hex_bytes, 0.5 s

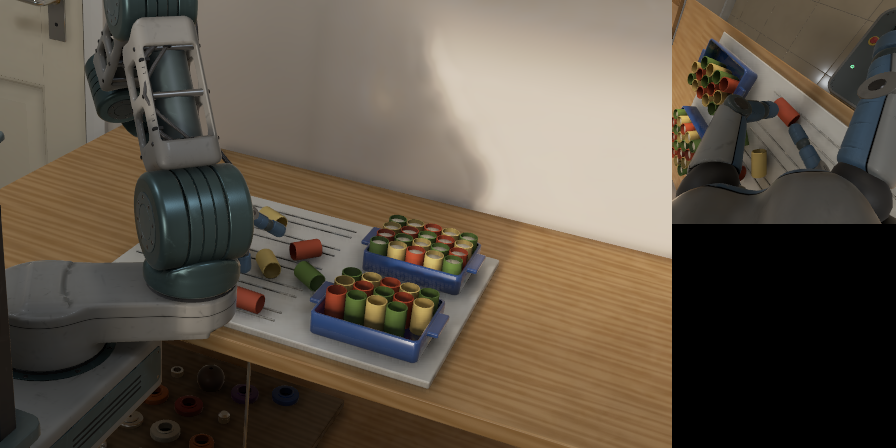R -92 690 1232, 53 76 -36, -63 64 43, 27, tips 0 -23 157, 124 0 138, 0 23 158, -124 0 138. Base. Camera 764, 4 44 90, 100 -9 0

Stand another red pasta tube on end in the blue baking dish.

7F38918F2800800800D4C800800800800800800800800800800800800800800800
